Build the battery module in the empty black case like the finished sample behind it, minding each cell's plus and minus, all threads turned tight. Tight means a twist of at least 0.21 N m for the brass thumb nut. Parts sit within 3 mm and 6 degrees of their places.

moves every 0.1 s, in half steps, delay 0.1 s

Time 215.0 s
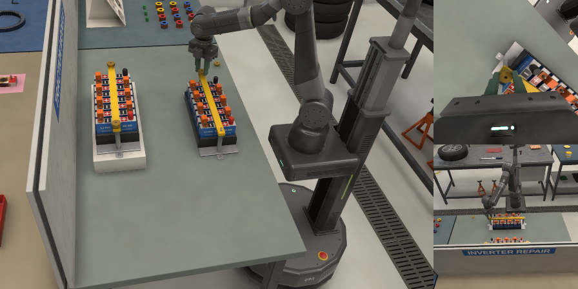C543 R505742608500600500575500434029e576637571

R502502498502610500500
R502502500500604500510
R502502500500568500507
R502502500502528500500
hold
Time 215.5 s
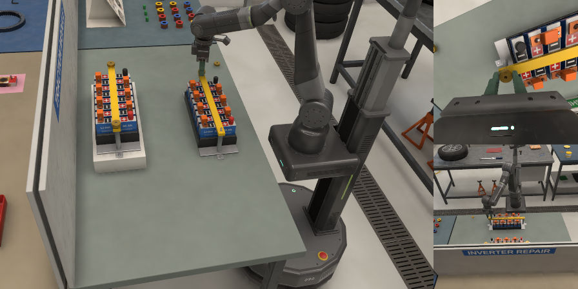C543 R505742608500600500496500400035e576637571

hold
hold
hold
hold
R502500498500484500500
R502502498500464500500
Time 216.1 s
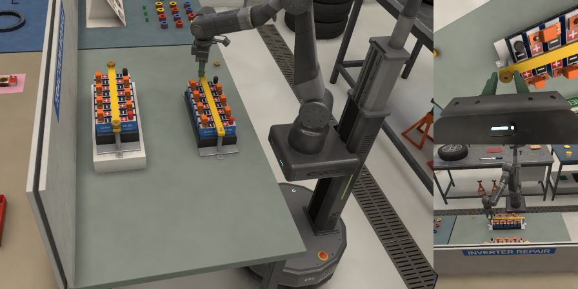C543 R505742609500600501494501400036e575637571

R500502498498436500500
R500500500498410500500
R502498500500396500500
R504498498500394500500
R502498498500394500500
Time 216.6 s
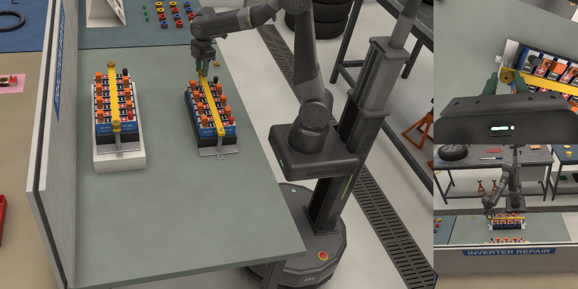C543 R505743608500600500564500423036e575638571

R502500500500394500500
R502500500500394500500
R502498498500394500500
R502498498500394500500
R502498500500394500500
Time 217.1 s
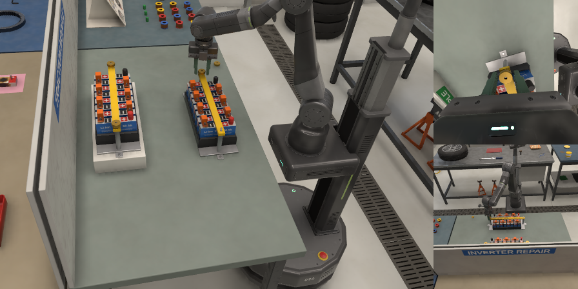C543 R505743608500600500599500512036e575637571

R502498500500396500500
R502498498500396500500
R502500498500394500500
R500500500500394500500
R502500500500394498500
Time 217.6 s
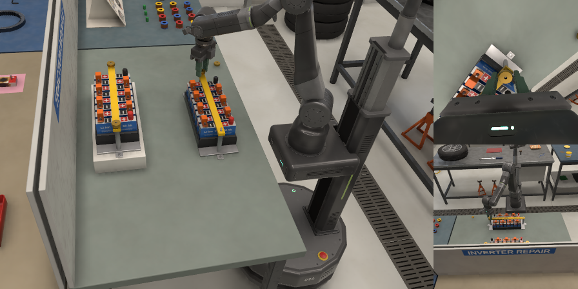C543 R505743608500600500543500590036e576637571

R502498498500394498500
R502498498500394500500
R502498500500394500500
R502498500500394500500
R502500498500394500500
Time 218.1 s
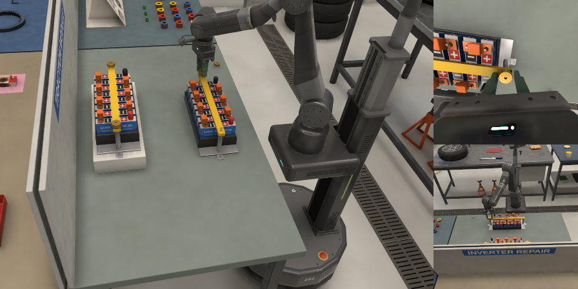C543 R505743609500600500447500585036e575637571

R502500498500396500500
R502498498500396500500
R500498500500394500500
R502498500500394500500
R502500500500394500500
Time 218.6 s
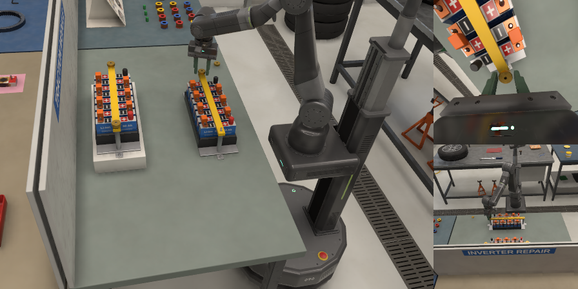C543 R505743609500600500400500502036e575637571

R502498498500394500500
R502498498500394500500
R502498498500402500464
R502500500500438500500
R502500500500474500500
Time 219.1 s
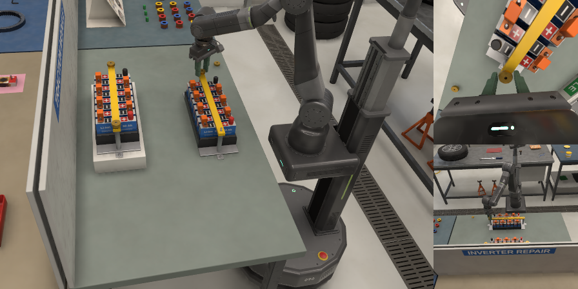C543 R505743608500600500439501421036e575637571

hold
R502498498
hold
hold
hold
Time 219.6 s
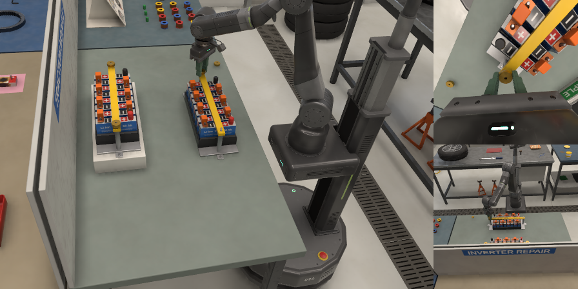C543 R505743608500600500444501417029e575637571

hold
R502498500500546502500
R502498500500592502500
R502498500500606500500
R502498500500608500500
R502498500500608500500
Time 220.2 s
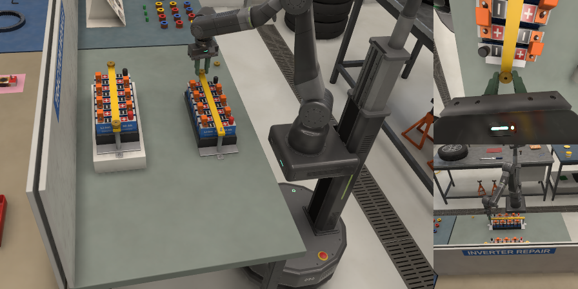C543 R505743608500600500406500467029e575637571

R502498500500608500500
R502498500500608502500
R502498500500608502500
R502498500500610500500
R502498500500610500500
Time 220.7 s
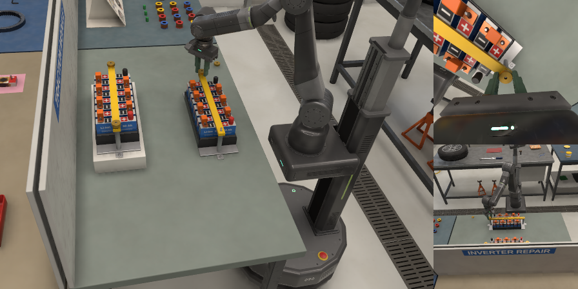C543 R505743608500600500423500564029e575637571

R502498500502608500500
R502498500502608500500
R502498500500608500500
R502498500500608502500
R502498500502608502500
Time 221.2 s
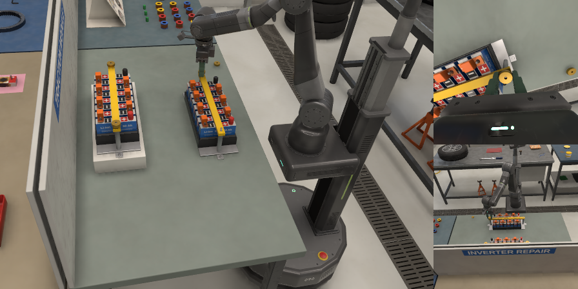C543 R505743608501600500515500599029e575638571

R502498500500608500500
R502498500500608500500
R502498500502610500500
R502498500502610500500
R502498500500608500500
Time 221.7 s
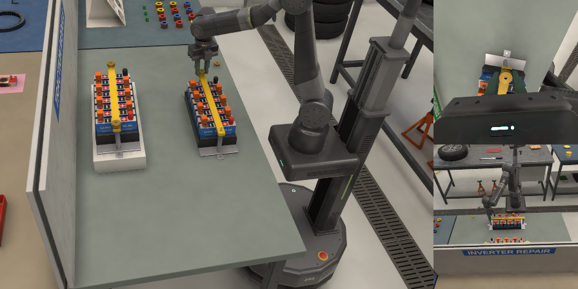C543 R505743608500600500592500539029e575637571

R502498500500608500500
R502498500502608500500
R502498500502608500500
R502496500500608500500
R502496500500608500500
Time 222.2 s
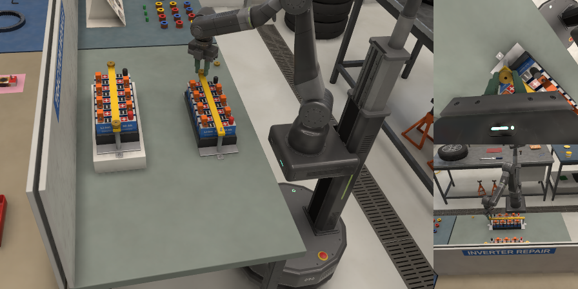C543 R505743608500600500581500441029e575637571

R502496500500608500500
R502496500500608500500
R502496500500602500510
R502496500502566500507
R502496500502526500500
